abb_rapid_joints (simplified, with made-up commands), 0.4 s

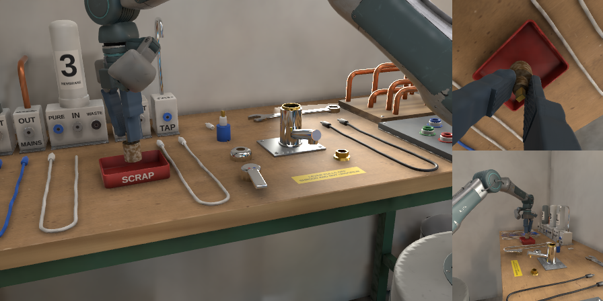R joints -51 43 64 0 77 -80, 450 514 90, -4 -4 -100, -76 -65 6, 16. Torso joints 69. Camera -399 479 360, 92 -16 -35, -19 -98 -3
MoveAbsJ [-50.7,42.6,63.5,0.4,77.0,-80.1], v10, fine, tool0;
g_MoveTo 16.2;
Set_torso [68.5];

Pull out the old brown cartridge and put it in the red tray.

MoveAbsJ [-50.6,43.5,66.1,0.4,73.6,-80.2], v80, fine, tool0;
g_MoveTo 0.0;
